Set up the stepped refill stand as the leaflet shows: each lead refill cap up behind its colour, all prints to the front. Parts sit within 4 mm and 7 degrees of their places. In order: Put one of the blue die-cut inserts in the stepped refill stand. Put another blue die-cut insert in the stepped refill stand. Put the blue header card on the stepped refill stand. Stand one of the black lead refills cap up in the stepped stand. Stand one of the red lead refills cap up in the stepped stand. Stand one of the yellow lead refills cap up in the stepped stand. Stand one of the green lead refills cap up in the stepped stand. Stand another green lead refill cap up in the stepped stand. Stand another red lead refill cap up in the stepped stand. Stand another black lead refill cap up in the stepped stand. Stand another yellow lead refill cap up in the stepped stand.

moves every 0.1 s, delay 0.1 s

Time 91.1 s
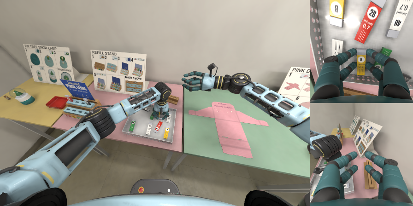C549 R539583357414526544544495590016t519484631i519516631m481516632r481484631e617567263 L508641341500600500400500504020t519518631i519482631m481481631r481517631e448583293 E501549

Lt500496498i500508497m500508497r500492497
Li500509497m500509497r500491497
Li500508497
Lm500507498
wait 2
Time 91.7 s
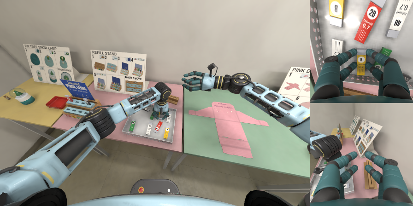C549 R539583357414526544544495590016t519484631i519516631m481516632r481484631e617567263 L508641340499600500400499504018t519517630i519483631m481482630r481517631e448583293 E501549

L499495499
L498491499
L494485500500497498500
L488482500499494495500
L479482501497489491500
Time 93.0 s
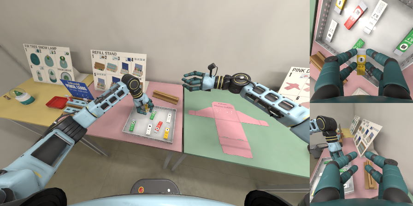C549 R539583357414526544544495590016t519484631i519516631m481516632r481484631e617567262 L485627342531595499411529465018t519518630i519483631m481482630r481517631e420588287 E501549

L454484498497481483500
L455485497497481482500
L456485497496481483500
L458486497496481482500
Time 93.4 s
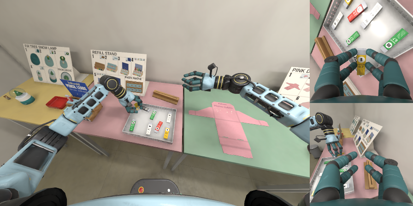C549 R539583357414526544544495590016t519484631i519516631m481516632r481484631e617567262 L471622342548587505427543446018t519518630i519483631m481483630r481517631e405589277 E501549

L459487498496481483500
L460487499497481483500
L460486499497480483500
L460486500497480483500
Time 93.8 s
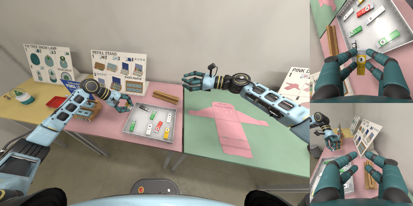C549 R539583357414526544544495590016t519484631i519516631m481516632r481484631e617567263 L458617342562577514450553431018t519518630i519483631m481483630r481517631e395590267 E501549

L459485501497480484500
L458485502497480484500
L457483503498479485500
L456482503498479485500
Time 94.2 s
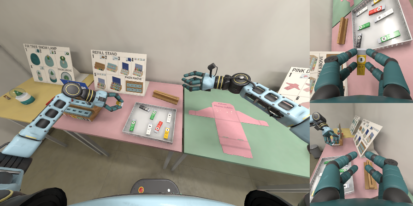C549 R539583357414526544544495590016t519484631i519516631m481516632r481484631e617567263 L446613343570566526476557421018t519518630i519483631m481483630r481517631e388589256 E501549

L455481503498478486500
L454480503498478486500e485489473
L453479503498478486500
L453478503498478486500
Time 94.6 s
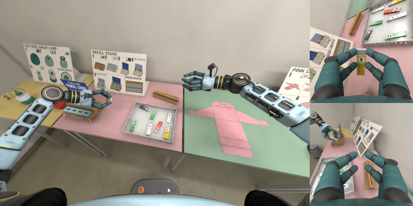C549 R539583357414526544544495590016t519484631i519516631m481516632r481484631e617567263 L431606345572555542505556418018t519518630i519483631m481483630r481517631e383586247 E501549

L452478503498478486500
L452479504498478486500
L453480504498478486500
L454482504498478486500
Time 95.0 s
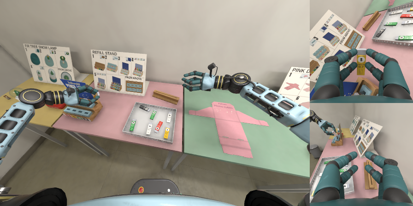C549 R539583357414526544544495590016t519484631i519516631m481516632r481484631e617567263 L416599347568545558534551421018t519518630i519483631m481483630r481517631e380584239 E501549

L454484504499478486500
L455488505499479485500
L456493505500479484500
L457498506500479484500e505509492
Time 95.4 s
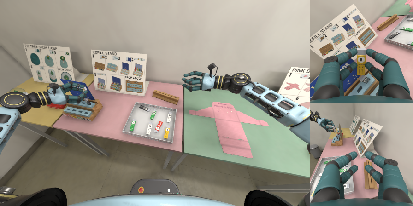C549 R539583357414526544544495590016t519484631i519516631m481516632r481484631e617567263 L401594349559536572559542431018t519518630i519483631m481483630r481517631e380585234 E501549

L458503507500479484500
L459509507500479484500
L462514507500480483500
L465520508500480483500
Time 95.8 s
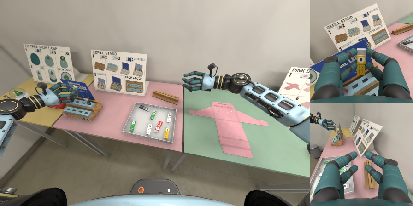C549 R539583357414526544544495590016t519484631i519516631m481516632r481484631e617567263 L387595351547527584579530447018t519518630i519483631m481483630r481517631e382588232 E501549

L467524509500480483500
L471529509499481483500
L476531508499482484500
L482528507499485487500
